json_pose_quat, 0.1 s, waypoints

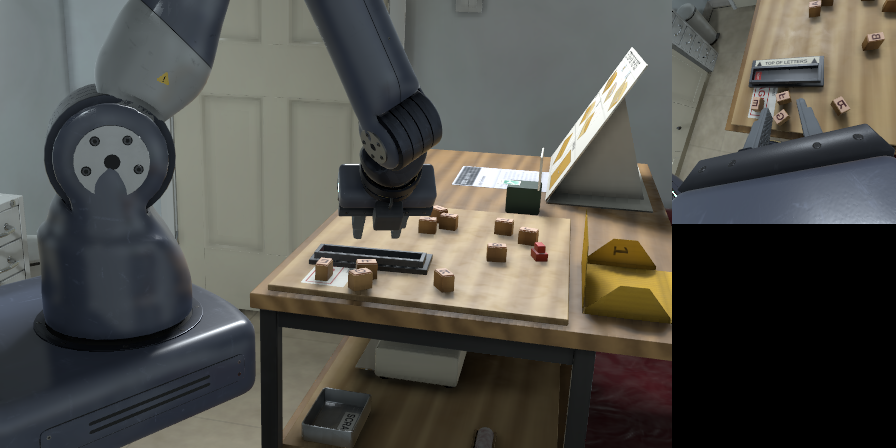R 423 -21 97, 47 53 -70, 75 -66 0, 38. Base. Camera -337 -685 405, 69 67 -29, 70 -71 2
{"arm": {"position": [0.423, -0.021, 0.097], "rotation": [0.159, -0.841, -0.381, -0.351], "gripper": 0.038}, "base": [0.000, 0.000, 0.000]}

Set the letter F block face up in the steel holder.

{"arm": {"position": [0.429, -0.008, 0.074], "rotation": [0.159, -0.839, -0.381, -0.354]}}
